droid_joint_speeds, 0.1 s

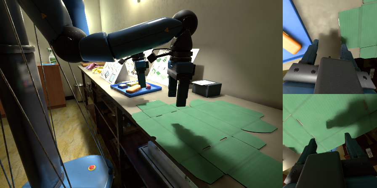R joints -6 22 84 1 -107 -1, 561 -158 111, -1 2 -100, 14 -99 -2, 77. L joints -19 -1 111 -3 -102 29, 438 105 92, 14 0 -99, 18 -98 3, 60. Torso joints 738. Base. Camera 457 -604 272, -3 95 -32, 100 3 0

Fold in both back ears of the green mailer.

[0.58, 0.12, -0.51, 0.10, 0.37, -1.08, 0.36, -0.54, 0.27, -0.53, 0.04, 0.10, 1.01, 0.36, 0.000, 0.000, 0.000, 0.00]
